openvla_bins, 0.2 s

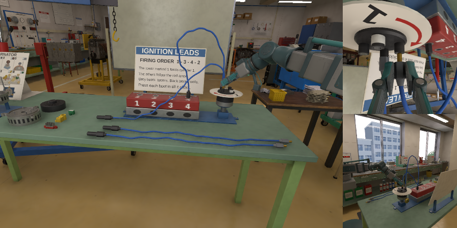R 260 -151 892, -54 36 76, -74 23 -63, 18. Base. Camera 389, 3 -92 -38

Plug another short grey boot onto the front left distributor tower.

128 130 129 128 128 128 0 128 128 128
